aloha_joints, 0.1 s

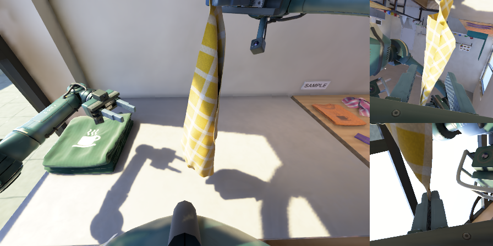R joints 126 32 -118 78 -149 -91 -90, 386 -47 1341, -64 77 0, -77 -64 1, 2. L joints 59 41 -48 63 -34 104 94, 474 188 1062, -43 -90 -10, 90 -43 1, 46. Torso joints 403. Base. Head 0 41. Camera 113 0 1339, 75 0 -66, 0 -100 0
[1.022, 0.708, -0.836, 1.095, -0.601, 1.815, 1.645, 0.42, 2.202, 0.564, -2.061, 1.369, -2.606, -1.595, -1.564, 0.02, 0.403, 0.000, 0.000, 0.000, -0.001, 0.722]

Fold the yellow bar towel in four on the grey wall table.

[0.968, 0.774, -0.812, 1.211, -0.584, 1.716, 1.669, 0.42, 2.207, 0.572, -2.071, 1.376, -2.594, -1.554, -1.572, 0.03, 0.403, 0.000, 0.000, 0.000, -0.001, 0.723]
